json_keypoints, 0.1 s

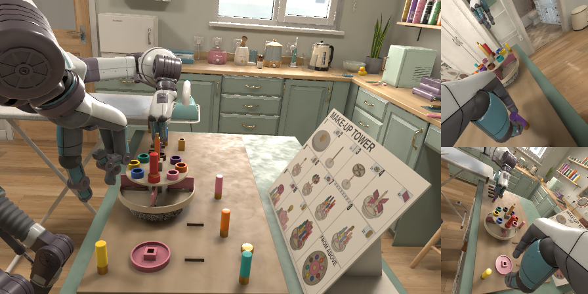R 621 -307 1062, 0 1 -100, 22 97 0, 20, tips 21 30 154, 23 86 155, 9 55 93. L 510 200 914, 1 -4 -100, -34 94 -4, 6, tips 21 -39 153, 24 -75 155, 9 -54 93. Camera 907 -739 1343, -19 90 -39, 97 23 7
{"right": {"points": [620.8, -308.0, 1182.3, 616.2, -326.8, 1062.2, 625.1, -288.0, 1062.4], "thumb": [20.9, 29.9, 153.7], "index": [22.6, 85.7, 154.9], "middle": [8.9, 54.6, 92.7]}, "left": {"points": [508.1, 204.4, 1034.0, 505.6, 212.1, 913.6, 514.3, 187.8, 914.6], "thumb": [21.4, -38.6, 153.3], "index": [23.9, -75.2, 155.0], "middle": [8.7, -54.4, 92.8]}}

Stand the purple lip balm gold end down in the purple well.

{"right": {"points": [620.8, -307.9, 1182.3, 616.2, -326.8, 1062.2, 625.1, -287.9, 1062.4], "thumb": [21.0, 30.4, 153.2], "index": [22.5, 85.9, 154.9], "middle": [8.9, 54.6, 92.8]}, "left": {"points": [508.2, 204.5, 1033.8, 506.6, 209.4, 913.5, 513.3, 190.6, 914.3], "thumb": [22.4, -48.3, 150.3], "index": [24.7, -66.1, 152.3], "middle": [8.7, -53.4, 88.8]}}
